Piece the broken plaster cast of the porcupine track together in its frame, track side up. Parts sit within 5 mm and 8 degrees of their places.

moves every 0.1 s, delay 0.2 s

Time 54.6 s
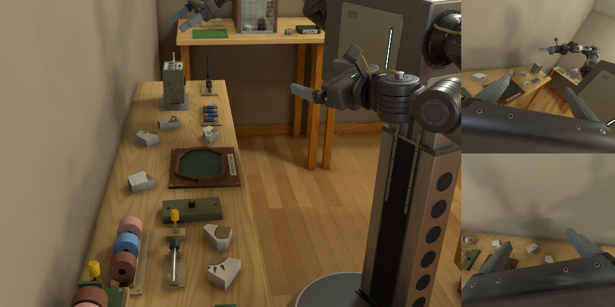C526 R457579639420550466460500592110e550524709 L543578507446507584580473553110e631599421

hold
B500500495
B500500483
B500500467
R500500502 B500500452
R501500503 L499500502 B500500441
B500500434
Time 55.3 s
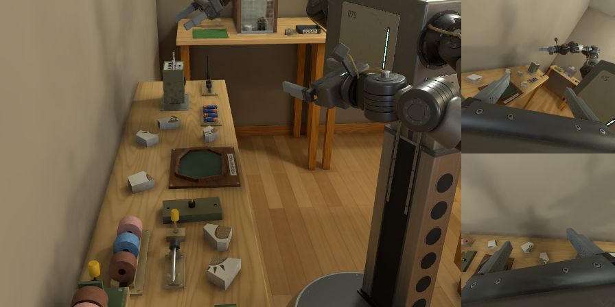C526 R464579652418550473469500595110e562524715 L537578513454507589585473546110e618599420

R501500501 B500500431
B500500434
B500500440
B500500449
B500500461
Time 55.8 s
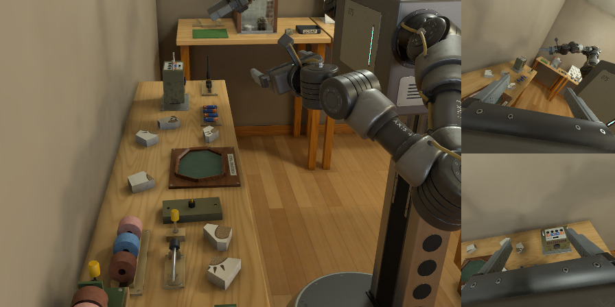C526 R488579687413550494493500600110e599524723 L524578534477507597593473524110e579599424

R499500499 B500500478
hold
R499499498 L500500498
R499499498
hold
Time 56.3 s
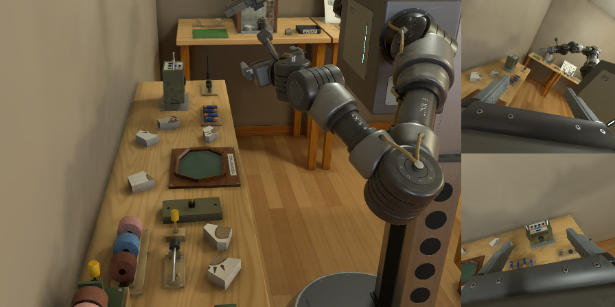C526 R496579697413550501501500600110e610524723 L521578541485507599595473516110e567599427

hold
hold
Re500504502
Re501515507
Re501526511
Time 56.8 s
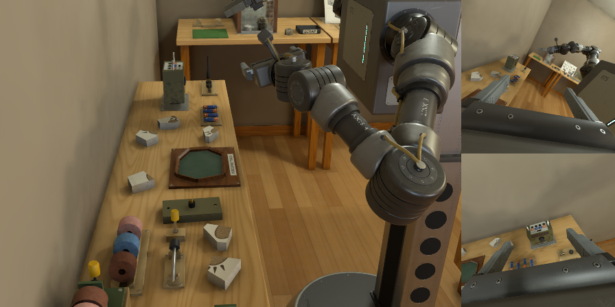C526 R496579696413550501501500600110e610524724 L521578541485507599595473517110e568599427

Re499529511
Re498528510
Re496527509
Re495527509
Re494526508
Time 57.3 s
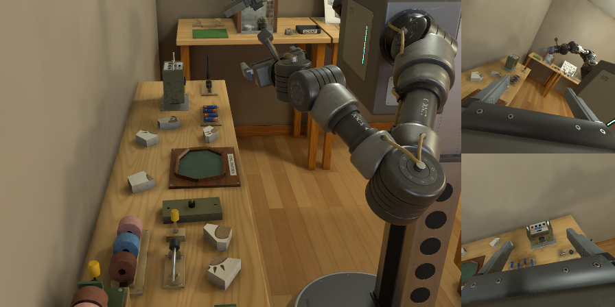C526 R496579696413550500501500600110e609538729 L521578541485507599595473517110e568599427

Re493522506
R500501499500499500460e493519504 L499500500
R499504495501497499460 L497500500499500500500
R498508489502494498460 L495501499498500500500
R497512483504491497500 L493501499497500500500
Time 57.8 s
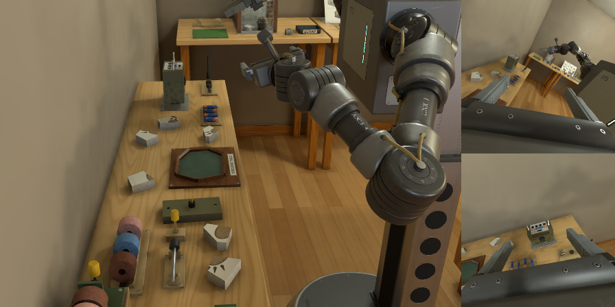C526 R496580696413550499499500600110e607548732 L520578541485507599595473517110e567599427

R496516477505488496470 L489501498496500501500
R496520472506485496500 L486501498495501501500
R495523469506483495500 L483501498493501501500
R495525467506482495500 L480501497492501501500
R495525467506482495500 L475502496490500501500
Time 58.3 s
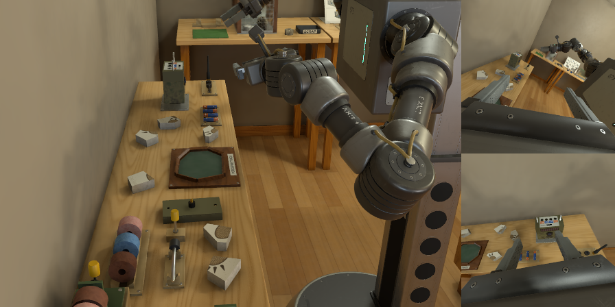C526 R494588684419556485477492597066e598552733 L515579540486515598595476518110e561597429

R496525468506482494500 L469503495488501501500
R496524468507482494500 L463504495485501501500
R496525468507482494500 L457504494483501502500
R496525469506482495500 L455504493482501502500
R496524469506482495500 L453503492481501502500
